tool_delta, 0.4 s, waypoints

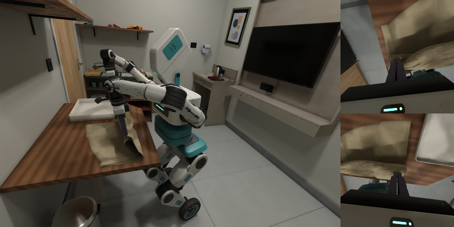R -347 362 1038, 14 99 4, -29 0 96, 4. L -204 454 705, 13 99 4, -29 0 96, 2. Base. Camera 611, 3 42 91, 100 -7 0

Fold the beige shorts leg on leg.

R568498530500500500499 L534499515500500500498 B500500500
